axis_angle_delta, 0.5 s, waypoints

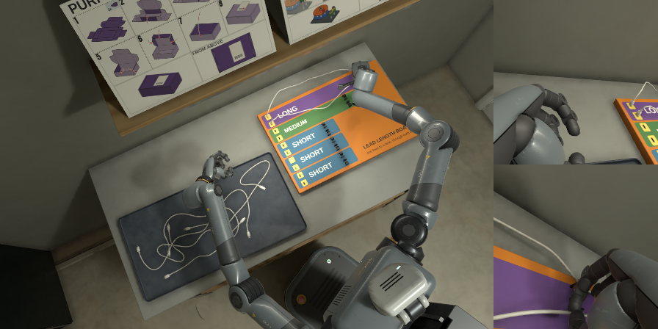R 527 -702 42, -15 -11 -98, 63 -78 -1, 0, tips 17 37 108, 24 49 109, 6 45 63, -14 43 57. L 693 -87 117, -40 -65 -64, -90 39 17, 9, tips 17 -29 108, 26 -65 109, 6 -44 75, -13 -40 67. Base. Camera 325 154 1508, 22 -19 -96, -78 -62 -5

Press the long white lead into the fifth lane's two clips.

right position: 0.2 0.7 -1.7; rotation: 0.02 0.00 1.00 0.1; gripper: 0.0; thumb: 0.1 0.7 -0.3; index: 0.0 -0.7 -0.5; middle: 0.0 0.0 0.0; ring: 0.0 -0.1 0.0
left position: 0.0 0.0 0.0; gripper: 1.0; thumb: 0.0 0.0 0.0; index: 0.0 -0.1 0.0; middle: 0.0 0.0 -0.1; ring: 0.0 0.0 0.0
base: 0.0 0.0 0.0
